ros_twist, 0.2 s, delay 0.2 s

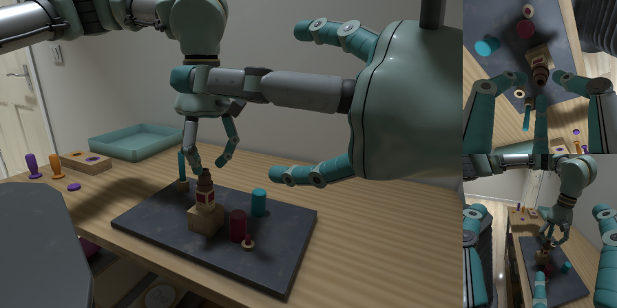R 381 -101 313, -5 100 -7, 97 4 -25, 142, tips 0 -82 147, 71 41 147, -71 41 147. L 450 112 164, 0 0 -100, -86 -50 0, 37, tips 0 28 146, 21 -15 146, -24 -11 146. Camera 211 -262 350, 58 73 -36, 78 -62 1

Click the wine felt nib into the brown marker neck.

right_twist: {linear: {x: 0.000, y: 0.000, z: 0.000}, angular: {x: 0.00, y: 0.00, z: 0.00}}
right_gripper: {position: 0.142}
right_thumb: {thumb_x: 0.000, thumb_y: 0.000, thumb_z: 0.000}
right_index: {index_x: 0.000, index_y: 0.000, index_z: 0.000}
right_middle: {middle_x: 0.000, middle_y: 0.000, middle_z: 0.000}
left_twist: {linear: {x: 0.041, y: -0.150, z: -0.047}, angular: {x: 0.00, y: 0.00, z: 1.24}}
left_gripper: {position: 0.045}
left_thumb: {thumb_x: 0.000, thumb_y: 0.000, thumb_z: 0.000}
left_index: {index_x: 0.000, index_y: 0.000, index_z: 0.000}
left_middle: {middle_x: 0.000, middle_y: 0.000, middle_z: 0.000}
